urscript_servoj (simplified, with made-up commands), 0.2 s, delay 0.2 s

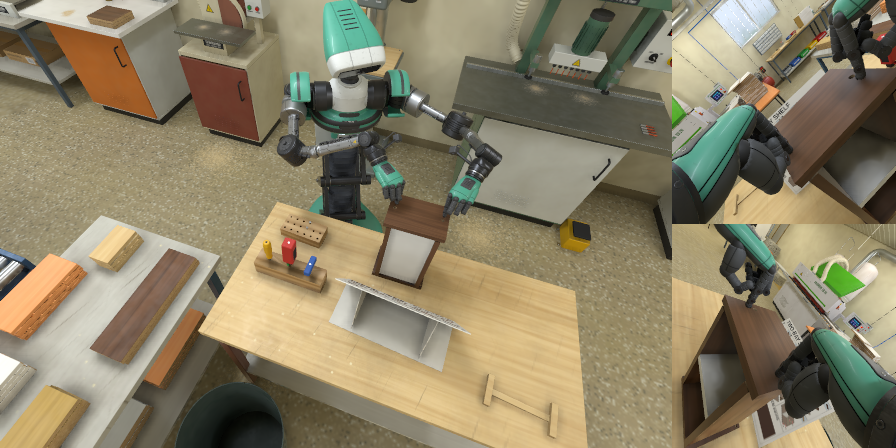R joints 84 9 -55 84 38 -74 36, 604 94 354, 31 15 -94, 85 41 34, 0, tips 21 44 81, 17 50 125, 6 44 74, -10 40 66, -22 39 60. L joints 91 44 -58 61 -78 64 146, 672 248 354, 25 -24 -94, -67 65 -34, 0, tips 21 -44 81, 17 -49 125, 6 -44 74, -10 -40 66, -22 -39 60. Torso joints 265. Base. Camera 1328 -201 1209, -60 8 -80, 9 100 3
right: servoj([1.4667, 0.1580, -0.9686, 1.4599, 0.6717, -1.2923, 0.6221])
right: rq_move(255)
right: set_thumb([0.021, 0.044, 0.081])
right: set_index([0.017, 0.050, 0.125])
right: set_middle([0.006, 0.044, 0.074])
right: set_ring([-0.010, 0.040, 0.066])
right: set_little([-0.022, 0.039, 0.060])
left: servoj([1.5887, 0.7767, -1.0205, 1.0563, -1.3533, 1.1125, 2.5532])
left: rq_move(255)
left: set_thumb([0.021, -0.044, 0.081])
left: set_index([0.017, -0.049, 0.125])
left: set_middle([0.006, -0.044, 0.074])
left: set_ring([-0.010, -0.040, 0.066])
left: set_little([-0.022, -0.039, 0.060])
set_torso([0.265])
set_base([0.000, 0.000, 0.0000])

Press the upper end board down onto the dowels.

right: servoj([1.4526, 0.1373, -0.9892, 1.4016, 0.6745, -1.2689, 0.6018])
right: set_thumb([0.022, 0.044, 0.081])
right: set_index([0.018, 0.045, 0.123])
right: set_ring([-0.010, 0.040, 0.067])
right: set_little([-0.022, 0.038, 0.060])
left: servoj([1.5751, 0.7407, -1.0344, 0.9957, -1.3548, 1.1186, 2.5153])
left: set_index([0.017, -0.046, 0.124])
left: set_middle([0.006, -0.044, 0.075])
left: set_little([-0.022, -0.038, 0.061])
set_torso([0.263])
set_base([0.000, 0.000, 0.0002])
